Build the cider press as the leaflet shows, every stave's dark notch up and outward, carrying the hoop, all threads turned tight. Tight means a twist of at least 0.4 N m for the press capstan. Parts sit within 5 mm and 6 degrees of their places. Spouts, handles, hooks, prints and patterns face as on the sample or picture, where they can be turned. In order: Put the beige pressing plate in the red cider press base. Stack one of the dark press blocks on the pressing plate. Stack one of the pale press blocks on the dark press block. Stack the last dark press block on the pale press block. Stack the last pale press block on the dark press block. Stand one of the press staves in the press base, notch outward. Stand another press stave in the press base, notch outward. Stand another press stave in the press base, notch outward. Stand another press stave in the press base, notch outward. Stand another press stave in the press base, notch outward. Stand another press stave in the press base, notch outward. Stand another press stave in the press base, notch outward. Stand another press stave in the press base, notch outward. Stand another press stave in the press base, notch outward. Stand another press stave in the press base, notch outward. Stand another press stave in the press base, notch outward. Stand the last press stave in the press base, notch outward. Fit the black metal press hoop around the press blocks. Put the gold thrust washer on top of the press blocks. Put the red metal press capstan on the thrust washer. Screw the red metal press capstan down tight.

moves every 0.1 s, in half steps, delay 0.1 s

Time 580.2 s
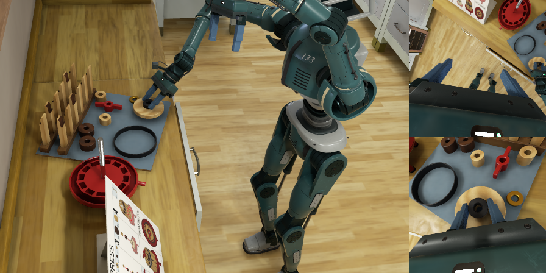C542 R465812644440571464448500586043e528744725 L526692563494594466449526582110e596671562

R497402444500490500500e484448477 Le500498500
R494398427502486499500
R493400421502484499500
R495402420500484500500
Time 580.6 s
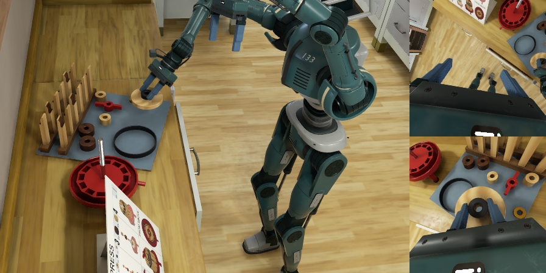C542 R464795633442571460443500582043e526734721 L526692563494594466449526582110e596670562

R494402418498486501500
R494402418498486501500e483454443
R495402420498486501500e485454439
R495404420499486503500e490460439
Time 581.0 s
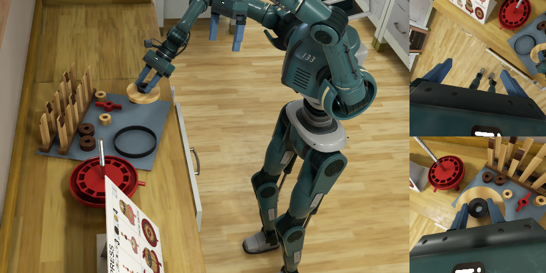C542 R463774616448572454434500575043e522725709 L526692563494594466449526582110e596670562

R497410423499486503500e492468438
R496424438498488501500e495474447
R497444455498490501500
R499472478
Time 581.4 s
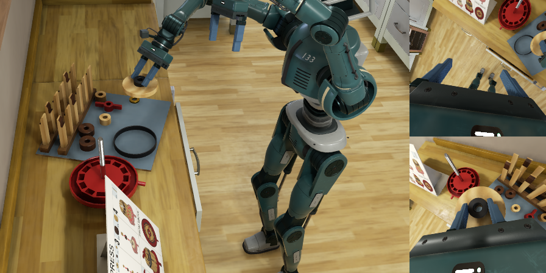C542 R462754599453571448426500567043e520717697 L526692563494594466449526582110e596670562

hold
hold
hold
B501500500
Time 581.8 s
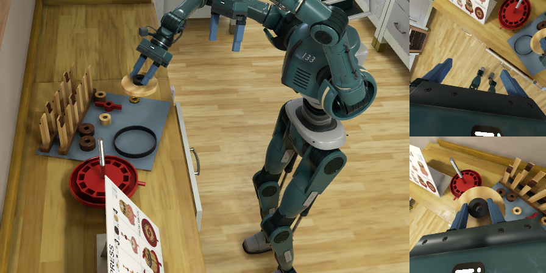C542 R462752597453571447425500566043e520716694 L526692563494594466449526582110e596670562

R500498500 B508502500
B520506501
B535511501
B547514501
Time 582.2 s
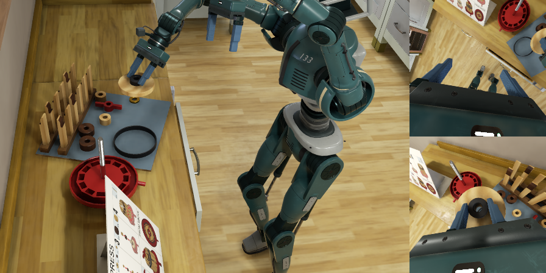C542 R458751594453570447425499566043e516716692 L523692560493594466449526582110e593670560

B554516501
B557517502
B554517502
B549515501
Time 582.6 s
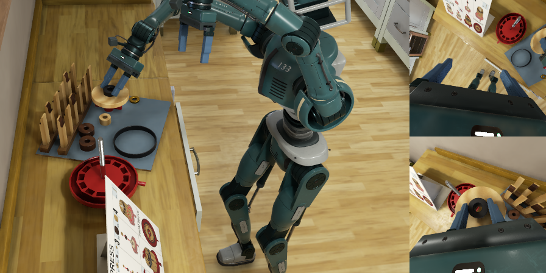C542 R437752578453571447425500566043e498716678 L502693545494594466449526582110e574670546

B539512501
B525508501
B510503500
hold
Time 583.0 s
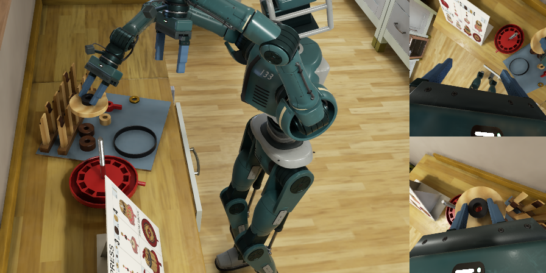C542 R425753568454571447424500565043e483716666 L490693535494594467449526582110e560670535

hold
hold
hold
hold
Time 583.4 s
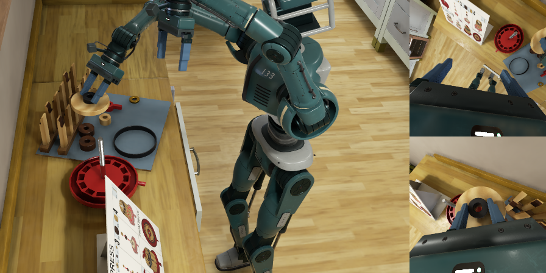C542 R426752569453570447424500566043e483716666 L491692536494594466449526582110e560670535

hold
hold
hold
hold
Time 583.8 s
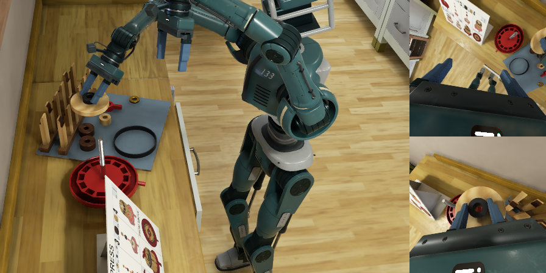C542 R426752569453571447424500566043e483716666 L491692535494594466449526582110e560670535

hold
hold
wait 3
R510498478
R518498452
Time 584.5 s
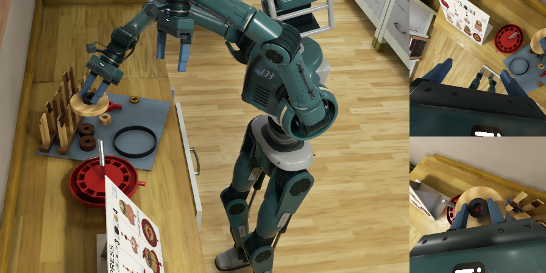C542 R425752568453571447425500566043e483716666 L490692535494594466449526582110e560670535

R530500425
R537502409
R539506401
R538510406
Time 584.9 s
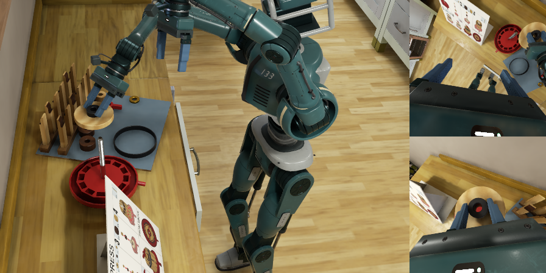C542 R432752551453571447424499566043e482715654 L490692535494594466449526582110e560670535

R530518429
R519522457
R508524482
R502522496
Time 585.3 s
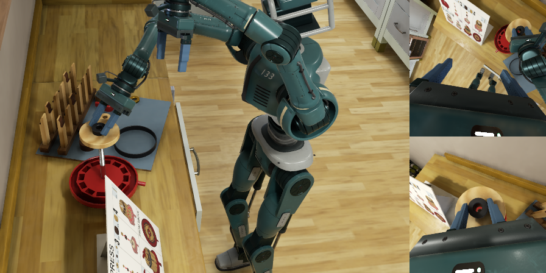C542 R438757538453571447425499566043e483716640 L490692535494594466449526582110e560670535

R502526499e499504498
R500526500
R502520499
hold
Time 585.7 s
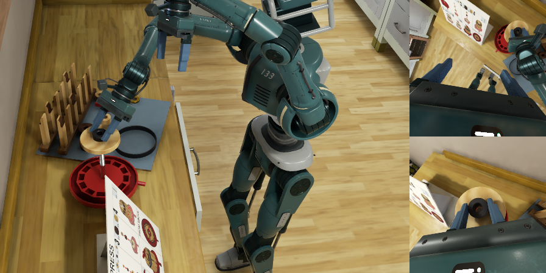C542 R438762538453571447425499566043e483718639 L491692535494594466449526582110e560670535

hold
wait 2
R502530499
R502566499
R500594500
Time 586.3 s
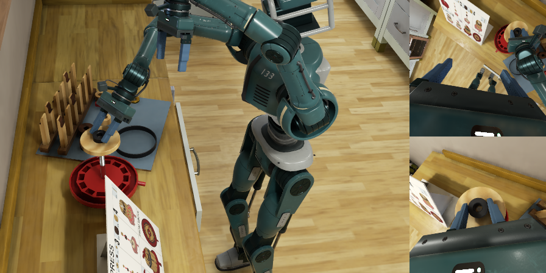C542 R438763538453571447425499566043e483719639 L490692535494594466449526582110e560670535

R502596499
R502598499
R502594499
R502588499e500540488
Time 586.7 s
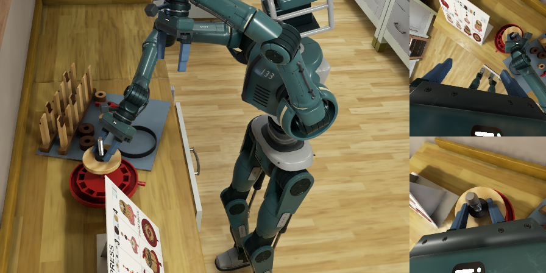C542 R438785538453570447424499566043e481729638 L490692535494594466449526582110e560670535

R502574499
R502550499
R502528499
R502510499
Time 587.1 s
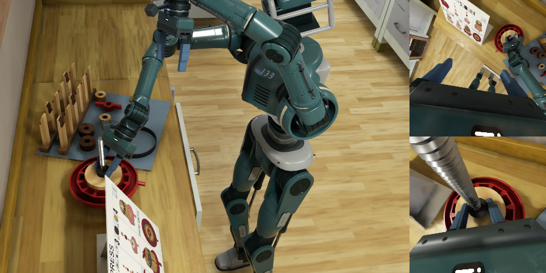C542 R438801538453570447425499566043e481738636 L490692535494594466449526582110e560670535

hold
hold
R502506499500500500518
hold
hold
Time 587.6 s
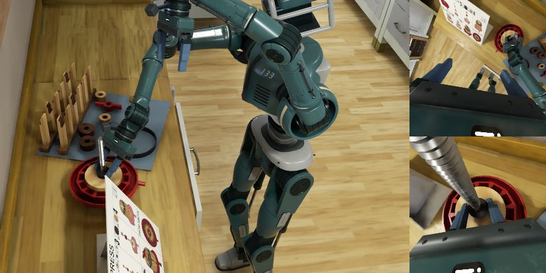C542 R438802538453570446424500566046e481738636 L491692536494594466449526582110e560670534

R497504502503500501500
hold
R498504504
hold
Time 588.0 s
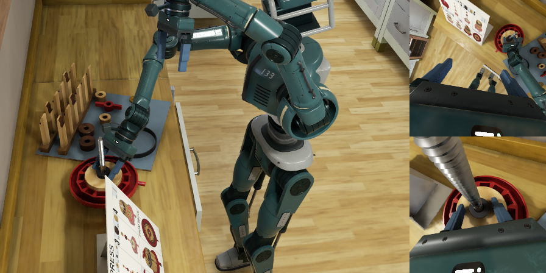C542 R438802537453570446424500565061e481739635 L491692535494594466449526582110e560670534

hold
R502492508
R506480515
R507466528500498500500
R508466546502496499500
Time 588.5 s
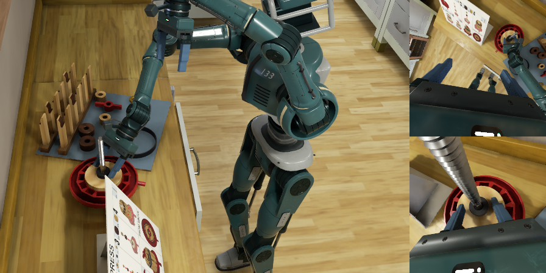C542 R439800539453570446424499565061e481737637 L490692535494594466449526582110e560670535

R493478571502490499500
R475496593502484499514e493478587
R455514602502482499500
R446524598502482499500
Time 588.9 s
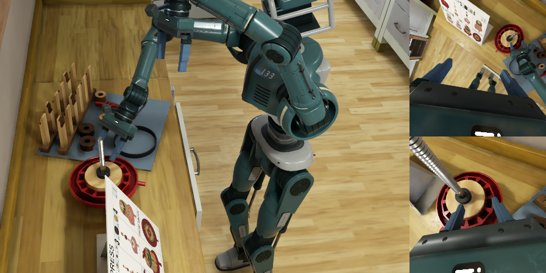C542 R436796556458571443419499558067e479732652 L491692535494594466449526582110e560670535

R442530596500482500500
R439532598500482500500
R441532597500484500500
R445530592500484500500
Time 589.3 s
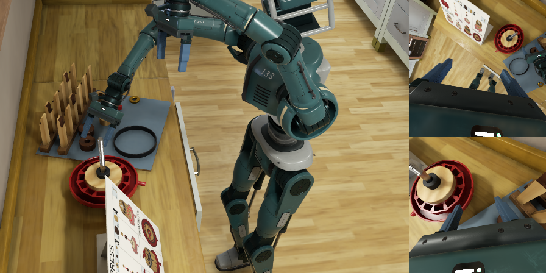C542 R425802574465571439413499549075e480736668 L491692535494594466449526582110e560670535

R457526574500484500500
R469518550498488501500
R485510525
R493504508501498502500
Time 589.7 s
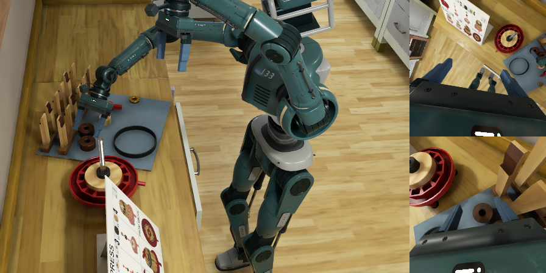C542 R416807590472570435408500540075e482748677 L490692535494594466449526582110e560670535

hold
hold
hold
R502510499
R502524499
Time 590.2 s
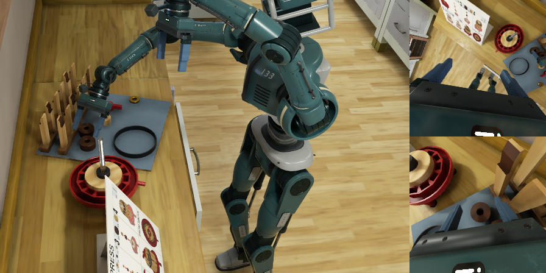C542 R415807591472570435408500539075e482748677 L490692535494594466449526582110e560670535

R500540500
R499550498
R502552499
R502546499
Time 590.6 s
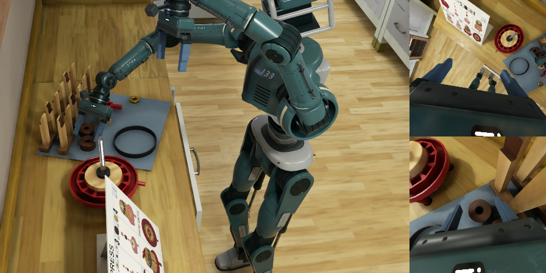C542 R415815591472570435408500539075e483753675 L491692535494594466449526582110e560670535

R498530501
R500516500
R500506500
hold
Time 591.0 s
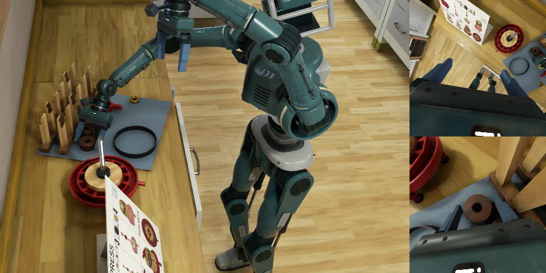C542 R415822591472570435408500539075e483757673 L490692535494594466449526582110e560670535

hold
R500500500502500499460
R500500500502500499460
R500500500500500500460
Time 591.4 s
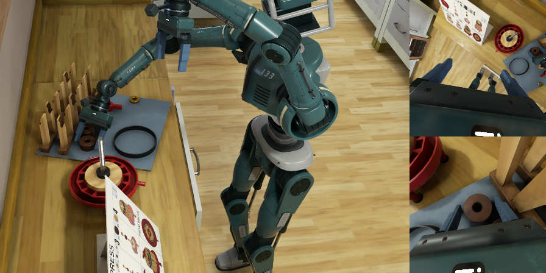C542 R415822591472571435408500539070e483757673 L491692535494594466449526582110e560670535

R500500500500500500460
R500500500500500500490
R500500500500500500490
R500500500500500500490
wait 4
R500488500
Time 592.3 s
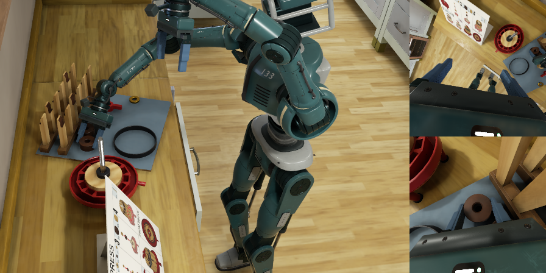C542 R415822591472571435408500539056e483757673 L491692535494594466449526582110e560670535

R500474500
R502458499
R507444496
R516422488500508500500
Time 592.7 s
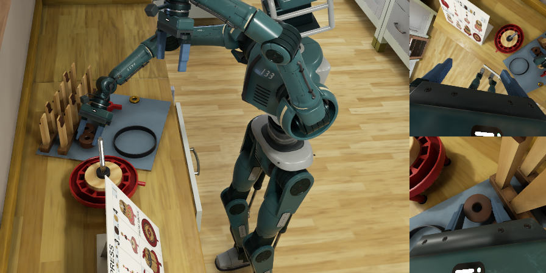C542 R415817591472571435408500539056e483754674 L490692535494594466449526582110e560670535

R527406479502516499500
R538400473501520497500e499398510
R543402470501522497500e501394497
R545404469501524497500e506404490
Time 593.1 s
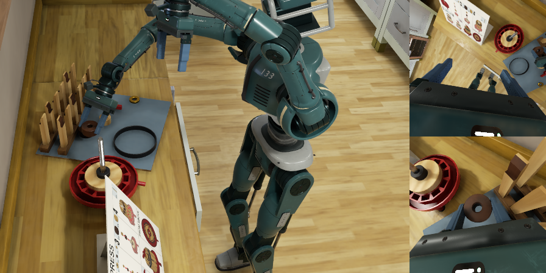C542 R420799587467571439412500547056e482737678 L490692535494594466449526582110e560670535

R547404466501526497500e509418488
R547404466501526497500
R545404467500526500500
R545406467498526501500
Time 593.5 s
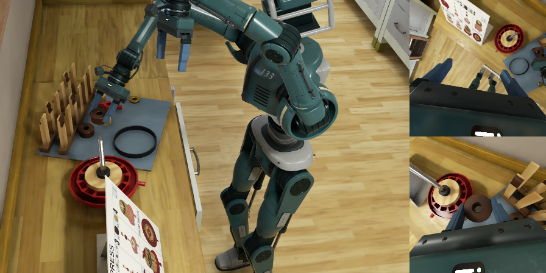C542 R430778580457573447422500563056e484719676 L490692535494594466449526582110e560670535

R543412470497524502500
R534428475497520499500e514452476
R525450483497514499500e513462479
R513474490498508501500
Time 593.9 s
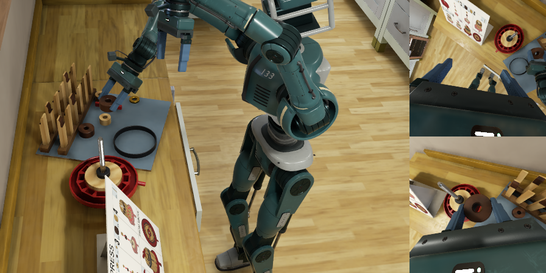C542 R439760574447572454434500575056e487707671 L491692535494594466449526582110e560670535

hold
hold
R498500501
hold
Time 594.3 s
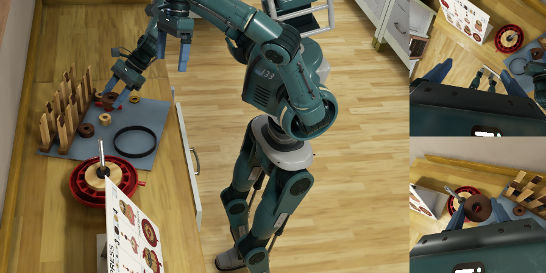C542 R441757573445571456437500578056e488705670 L490692535494594466449526582110e560670535

B500503499
B500508496
B501514493
B502519490
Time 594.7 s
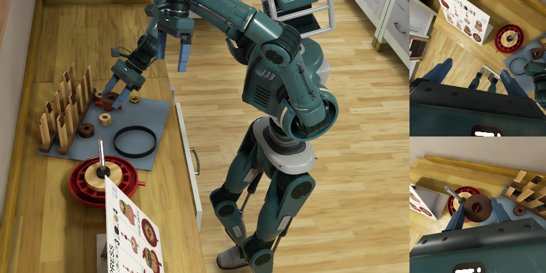C542 R441756573445571456437500578056e489705669 L490692535494594466449526582110e560670534

B502524488
B503528486
B503531484
B503534483
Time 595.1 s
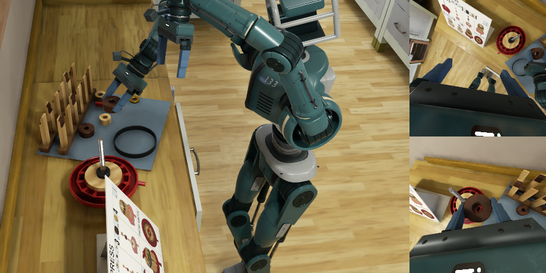C542 R443756567443571458440500580056e493705663 L491692527492594467452526584110e560670525

B503536482
B504536482
B504536482
B504535482
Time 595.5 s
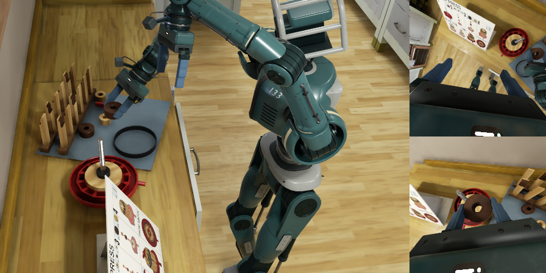C542 R445756560441571461445500583056e500705653 L490692517490594467457526586110e559670512

B503533483
B503530485
B502526487
B502522489
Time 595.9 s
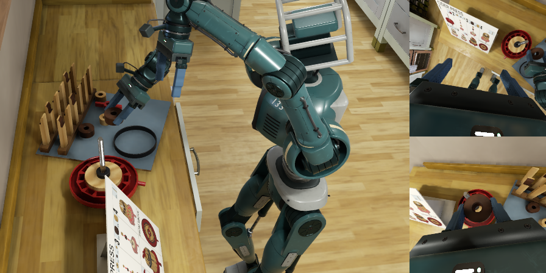C542 R446756553439571464449500586056e506705643 L489692509489594468461526588110e558670499

B501517491
B501512494
B501507497
hold
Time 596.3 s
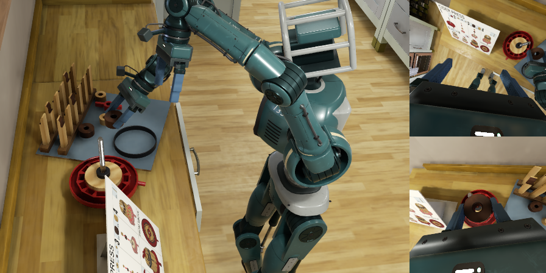C542 R446756550439571466451500587056e509705638 L489692504488594468463526589110e557670493

hold
hold
hold
hold
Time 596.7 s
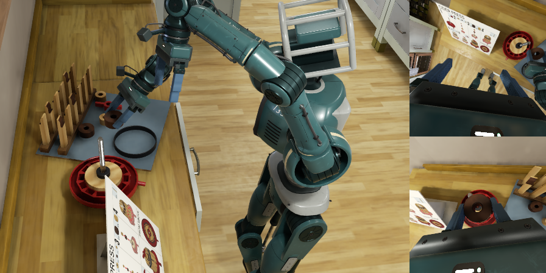C542 R446756550439571465451500587056e509705637 L489692505488594468463526589110e557670492

hold
hold
hold
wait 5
R490500487
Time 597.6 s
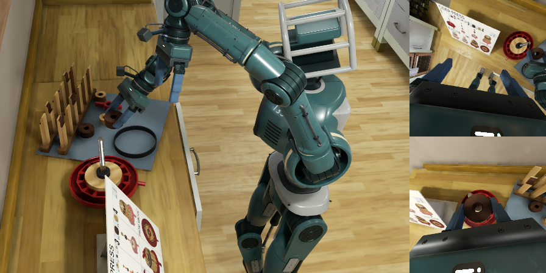C542 R446756550439571466451500587056e509705637 L489692504488594468463526589110e557670492

R479500473
R468504456
R462508450
R468512461
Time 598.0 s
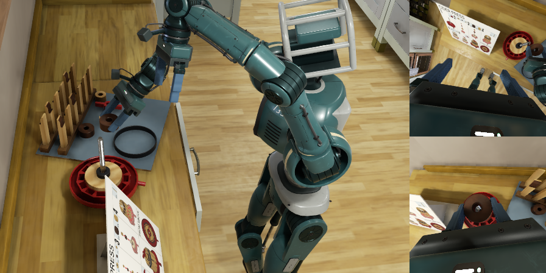C542 R442757545439571466451500587056e506706631 L489692504488594468463526589110e557670492

R479516475
R491520489
R499524498
R501528502
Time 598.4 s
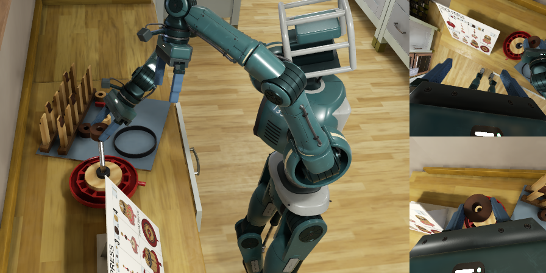C542 R437760539439571466451500587056e503709624 L489692504488594468463526589110e557670492

R500528500
R500518500
hold
hold
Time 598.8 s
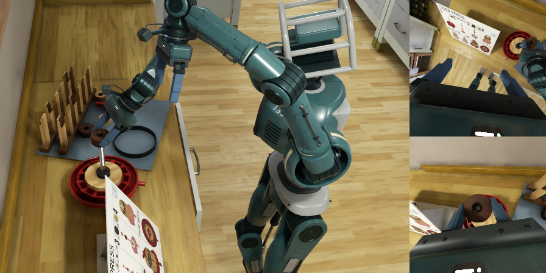C542 R437766539438571466451500587056e502711624 L488692504488594468463526589110e557670492

R500526500e497504495
R500554500
R500572500
R503576501
